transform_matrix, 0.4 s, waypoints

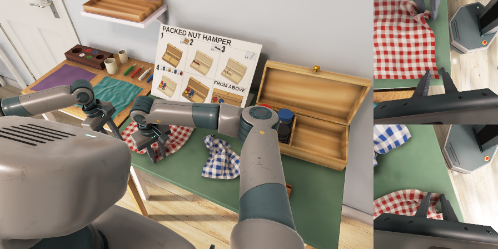R 475 151 793, 2 -2 -100, -80 60 -3, 32. L 489 344 795, -1 -21 -98, -100 5 0, 34. Base. Camera 28 -168 1569, 61 26 -75, 33 -94 -5
right matrix: -0.601 -0.799 0.025 0.475 -0.799 0.600 -0.024 0.151 0.004 -0.034 -0.999 0.793; gripper: 0.032
left matrix: -0.049 -0.999 -0.006 0.489 -0.976 0.049 -0.212 0.344 0.213 -0.004 -0.977 0.795; gripper: 0.034
base: 0.000 0.000 0.000

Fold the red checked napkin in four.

right matrix: -0.600 -0.800 0.029 0.476 -0.800 0.599 -0.022 0.152 0.000 -0.036 -0.999 0.789; gripper: 0.000
left matrix: -0.047 -0.999 -0.016 0.490 -0.976 0.049 -0.214 0.344 0.214 0.005 -0.977 0.794; gripper: 0.000
base: 0.000 0.000 0.001
